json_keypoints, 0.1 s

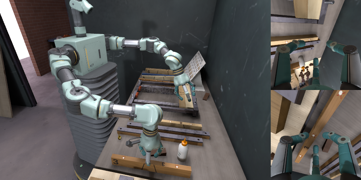R 612 -336 77, 0 0 -100, -22 98 0, 44, tips 0 -30 146, 26 15 146, -26 15 146. L 709 56 191, 46 -10 -88, 61 76 23, 67, tips 0 42 146, 36 -21 146, -36 -21 146. Base. Camera 759 -761 663, -38 79 -48, 91 42 -3
{"right": {"points": [612.6, -335.8, 197.1, 619.5, -367.1, 77.1, 605.4, -304.9, 77.0], "thumb": [0.0, -30.4, 146.4], "index": [25.9, 14.8, 146.3], "middle": [-25.6, 14.7, 146.2]}, "left": {"points": [653.9, 67.3, 297.2, 735.5, 88.8, 201.4, 682.4, 22.4, 181.1], "thumb": [0.0, 41.6, 146.4], "index": [35.8, -20.8, 146.3], "middle": [-36.5, -21.0, 146.4]}, "base": [0.0, 0.0, 0.000]}

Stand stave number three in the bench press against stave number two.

{"right": {"points": [611.9, -336.5, 173.9, 619.2, -366.8, 53.7, 605.1, -304.6, 54.1], "thumb": [0.0, -30.5, 146.5], "index": [26.0, 14.7, 146.3], "middle": [-25.7, 14.7, 146.1]}, "left": {"points": [654.1, 67.1, 297.0, 735.7, 88.6, 201.2, 682.6, 22.2, 180.9], "thumb": [0.0, 40.8, 146.7], "index": [36.1, -21.0, 146.3], "middle": [-35.7, -20.7, 146.9]}, "base": [0.0, 0.1, -0.001]}
